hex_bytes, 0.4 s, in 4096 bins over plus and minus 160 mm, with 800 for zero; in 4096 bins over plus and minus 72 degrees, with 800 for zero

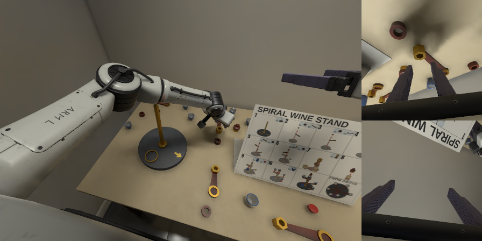R 370 177 351, -14 36 92, -99 0 -15, 128. L 214 494 461, 38 83 39, -71 -1 70, 43. Base. Head 14 46. Camera 562, 0 72 70, 100 0 0

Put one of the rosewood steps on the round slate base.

8008008008008008000008CD7F193A80880A7FBA98800800800800800
